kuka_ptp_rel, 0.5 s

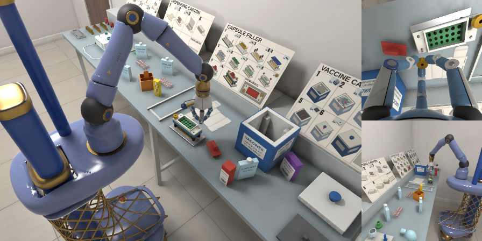R joints -22 36 -49 113 38 47 -98, 466 -121 131, 1 0 -100, 64 77 1, 17, tips 0 -15 146, 14 9 145, -16 9 146. Torso joints 561. Base. Camera -102 -710 906, 44 57 -69, 79 -61 0

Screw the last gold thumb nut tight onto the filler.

PTP_REL {A1 1.28, A2 2.05, A3 0.73, A4 -0.34, A5 2.19, A6 -0.24, A7 -2.16}
GRIP(2.7)
